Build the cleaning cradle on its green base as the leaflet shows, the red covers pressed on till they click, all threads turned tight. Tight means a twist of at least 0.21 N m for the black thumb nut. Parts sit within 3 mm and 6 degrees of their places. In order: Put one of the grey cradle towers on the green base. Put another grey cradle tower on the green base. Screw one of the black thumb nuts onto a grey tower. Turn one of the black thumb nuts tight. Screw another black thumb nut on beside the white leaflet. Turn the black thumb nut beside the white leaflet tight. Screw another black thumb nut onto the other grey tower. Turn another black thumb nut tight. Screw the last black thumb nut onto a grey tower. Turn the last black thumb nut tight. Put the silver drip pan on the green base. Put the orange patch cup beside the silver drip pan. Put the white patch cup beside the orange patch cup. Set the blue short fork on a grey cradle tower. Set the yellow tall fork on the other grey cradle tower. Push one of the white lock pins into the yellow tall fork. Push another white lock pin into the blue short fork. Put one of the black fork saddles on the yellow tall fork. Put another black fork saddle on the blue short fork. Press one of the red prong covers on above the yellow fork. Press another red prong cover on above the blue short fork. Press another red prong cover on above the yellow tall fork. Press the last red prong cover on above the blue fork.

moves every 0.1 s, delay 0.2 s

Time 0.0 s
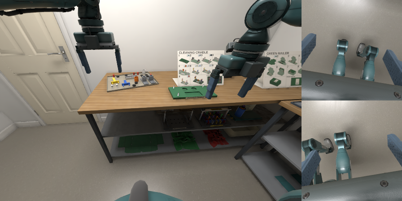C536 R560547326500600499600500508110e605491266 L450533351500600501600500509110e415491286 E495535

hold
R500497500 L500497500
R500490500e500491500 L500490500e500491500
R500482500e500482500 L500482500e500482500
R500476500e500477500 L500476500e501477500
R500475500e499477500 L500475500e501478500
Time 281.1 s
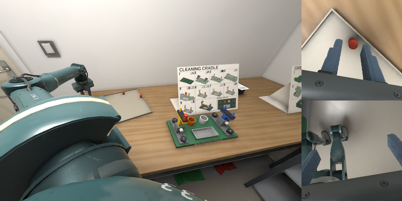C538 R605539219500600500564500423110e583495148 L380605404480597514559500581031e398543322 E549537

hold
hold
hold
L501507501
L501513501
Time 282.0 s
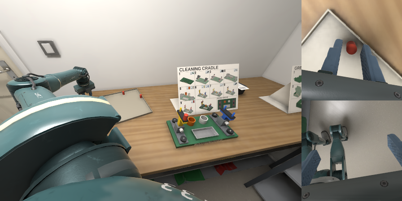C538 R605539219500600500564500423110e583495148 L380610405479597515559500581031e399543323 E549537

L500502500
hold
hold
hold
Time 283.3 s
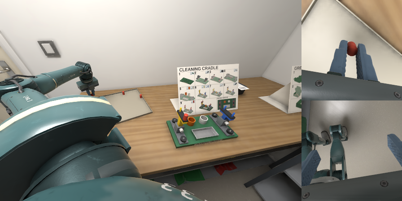C538 R605539219500600500564500423110e583495148 L394600401481597518566500575016e396542318 E549537

L563491481499514500500e500500499
L564492481499515499500e502504503
L565492481499516499500
L564493481499516500500
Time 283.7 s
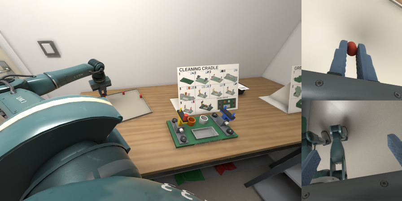C538 R605539219500600500564500423110e583495148 L420595393484596521579500561016e394541315 E549537

L564493481499516500500
L564492481500516499500
L563492481500517499500e517501523
L564492480499518500500e521501527
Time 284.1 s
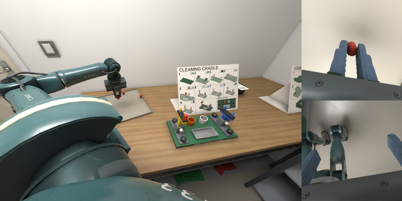C538 R605540219500600500564500423110e583496148 L447591385489597523591501541016e397541320 E549537

L564492481499518500500e526500531
L564492481500517500500
L563492481500517499500
L562492481499518499500
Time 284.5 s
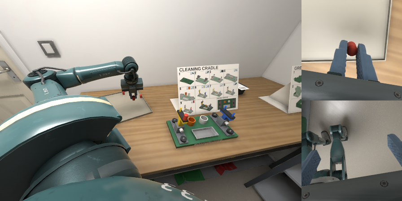C538 R605539219500600500564500423110e583495148 L473588377495597525599501516016e406541331 E549537

L563491480499518500500
L563492480500518500500
L563492481500517500500e551494524
L562492481500517500500e554492521
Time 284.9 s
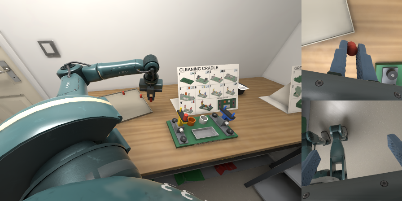C538 R605539219500600500564500423110e583495148 L500584368501597525600501491016e422540345 E549537

L563491481500517499500e555491516
L563492480500517499500
L564491480500517499500
L563491480500516500500
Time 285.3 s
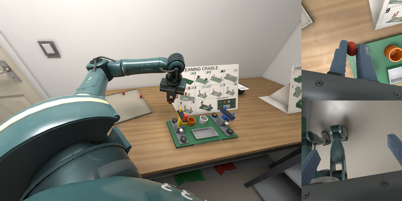C538 R605539219500600500564500423110e583495148 L526580360508597524594501466016e445537354 E549537

L562492481500515500500
L562492481500515499500
L562492481500515499500
L562492481500514499500
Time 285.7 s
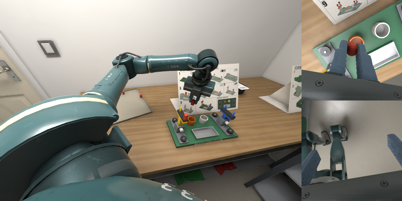C538 R605539219500600500564500423110e583495148 L553576352512597521584501445016e470534355 E549537

L562493481500513499500
L560496481500511499500
L554499483500510499500
L542504488501508499500
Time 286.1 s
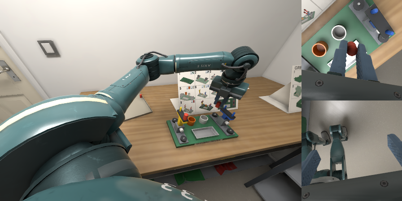C538 R605539219500600500564500423110e583495148 L579573343517597518571501430016e494532348 E549537

L528508493501505499500
L513507497
L504503500500501500500
hold
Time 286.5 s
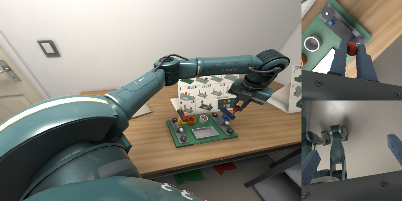C538 R605539219500600500564500423110e583495148 L595575338519597517564501423016e510532339 E549537

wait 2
L500502500
L500504501500500499500
L500506501
L499506501
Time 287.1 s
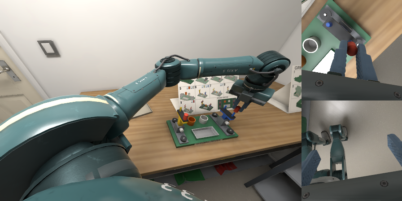C538 R605539219500600500564500423110e583495148 L595576338519597517564501423016e511533338 E549537

L500506500
L500506500
L500506500
L500506500
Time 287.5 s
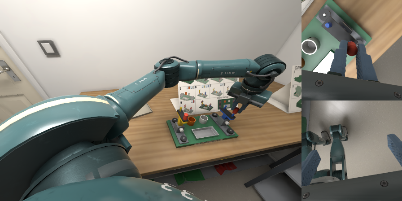C538 R605539219500600500564500423110e583495148 L595578339520597517564501423016e510534339 E549537

L500506500
L500506500
L500506501
L500506500
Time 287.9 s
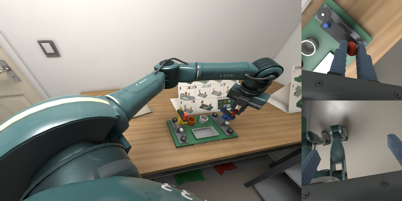C538 R605539219500600500564500423110e583495148 L595581339520597517564500423016e510535339 E549537

L500505500
hold
hold
L500505500
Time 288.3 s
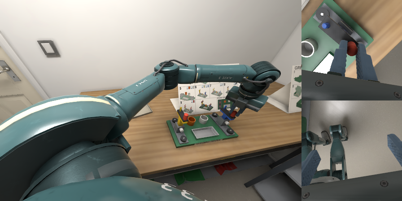C538 R605539219500600500564500423110e583495148 L595583339520597517564501423016e510537339 E549537

L500508500
L500510501
L500512501
hold
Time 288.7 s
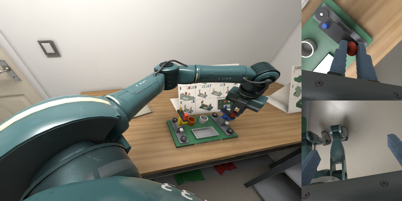C538 R605539219500600500564500423110e583495148 L596583339520596517564500423016e510537339 E549537

hold
L500506501
L500502500500500501512
hold
hold
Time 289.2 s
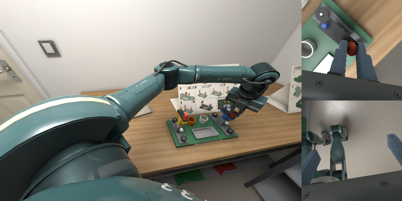C538 R605539219500600500564500423110e583495148 L596584339520596517564500423016e510537339 E549537

L500499500
L500496500
L500485500
L499470501500498500500
